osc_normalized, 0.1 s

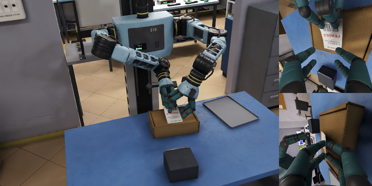R 507 1 821, 87 -8 -49, -48 4 -87, 0, tips 19 -5 131, 19 6 131, -19 6 130, -19 -6 130. L 590 -2 849, 1 -50 -87, 11 86 -50, 50, tips 19 33 131, 19 -33 132, -19 -33 131, -19 33 131. Base. Camera 1437 -310 1461, -85 16 -50, 22 97 -7

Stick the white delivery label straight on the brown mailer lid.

[0.000, -0.002, 0.000, 0.000, 0.000, 0.000, 1.00, 0.000, 0.000, 0.000, 0.000, 0.000, 0.000, 0.000, 0.000, 0.000, 0.000, 0.000, 0.000, -0.001, -0.023, -0.052, 0.000, 0.000, 0.000, 0.11, 0.000, 0.000, 0.000, 0.000, 0.000, 0.000, 0.000, 0.000, 0.000, 0.000, 0.000, 0.000, 0.000, 0.000, 0.000]
